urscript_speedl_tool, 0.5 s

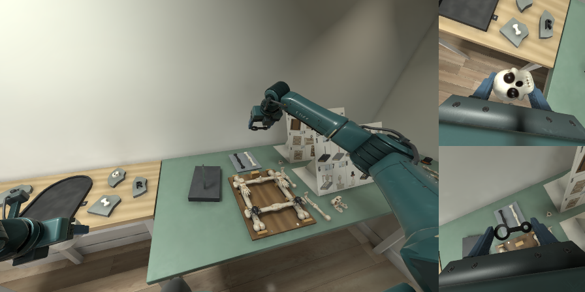R 184 290 612, -2 82 57, 100 0 4, 77. L -410 418 199, -17 87 46, 94 1 34, 64. Base. Camera 570, 0 55 84, 100 0 0

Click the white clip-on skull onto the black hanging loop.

speedl(in_tool([-0.072, 0.003, 0.043, -0.39, 0.00, 0.55]), a=5) # right
rq_move(99) # right
speedl(in_tool([0.000, 0.000, 0.000, 0.00, 0.00, 0.00]), a=5) # left
rq_move(130) # left
set_base([0.000, 0.000, 0.000])
